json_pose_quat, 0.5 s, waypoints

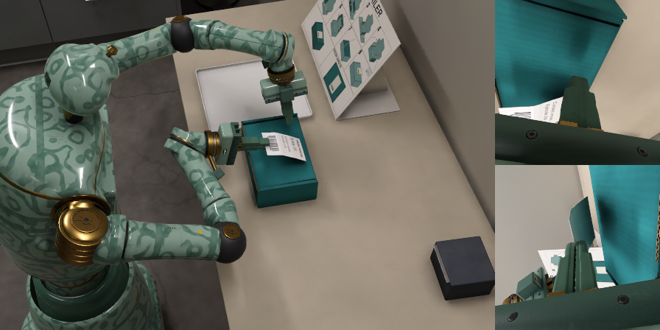R 552 24 142, 98 -1 -22, -22 1 -98, 0. L 635 100 132, 9 -30 -95, 100 1 9, 0. Base. Camera 307 -1074 1483, 11 61 -79, 98 -20 -2
{"right": {"position": [0.552, 0.024, 0.142], "rotation": [0.441, -0.547, 0.556, -0.444], "gripper": 0.000}, "left": {"position": [0.635, 0.100, 0.132], "rotation": [0.140, 0.699, 0.698, -0.074], "gripper": 0.000}, "base": [0.000, 0.000, 0.000]}

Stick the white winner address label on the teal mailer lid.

{"right": {"position": [0.549, 0.027, 0.135], "rotation": [0.442, -0.545, 0.556, -0.446]}, "left": {"position": [0.635, 0.099, 0.132]}}
